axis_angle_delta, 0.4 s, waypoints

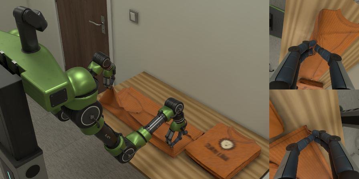R 577 -269 872, -37 0 -93, -88 31 35, 0, tips 0 -6 145, 12 3 146, -12 7 148. L 581 238 986, 0 0 -100, 95 30 0, 0, tips 0 5 146, 12 -4 148, -12 -3 146. Base. Camera -420 -1043 2109, 56 60 -58, 73 -69 0

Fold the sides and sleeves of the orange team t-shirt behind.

right position: -3.6 0.0 0.1; rotation: -0.01 0.99 -0.11 0.2; thumb: 0.0 2.8 -1.8; index: 0.0 -2.0 -1.2; middle: 0.0 -2.6 -1.4
left position: -3.7 0.1 -0.1; rotation: -0.05 1.00 -0.03 0.2; thumb: 0.0 -2.9 -1.9; index: 0.0 2.5 -1.4; middle: 0.0 2.2 -1.2
base: 3.0 -0.1 0.0
